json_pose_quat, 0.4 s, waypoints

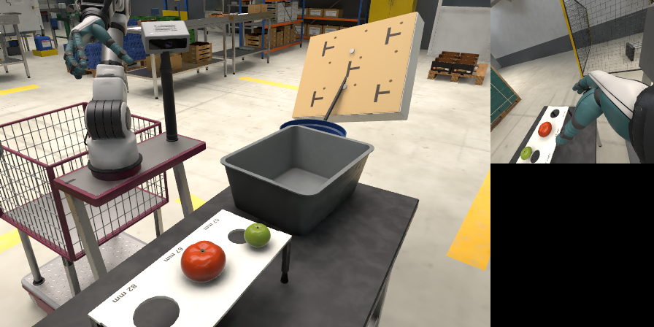R 530 -267 502, 77 -6 -63, -5 -100 4, 96, tips 15 -12 123, 21 106 124, 4 106 125, -13 107 122. Camera 1232 -786 660, -49 75 -44, 84 55 1
{"arm": {"position": [0.530, -0.267, 0.502], "rotation": [0.030, 0.903, -0.012, 0.429], "gripper": 0.096, "thumb": [0.015, -0.012, 0.123], "index": [0.021, 0.106, 0.124], "middle": [0.004, 0.106, 0.125], "ring": [-0.013, 0.107, 0.122]}}

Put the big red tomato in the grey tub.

{"arm": {"position": [0.628, -0.285, 0.397], "rotation": [0.033, 0.940, -0.084, 0.330]}}
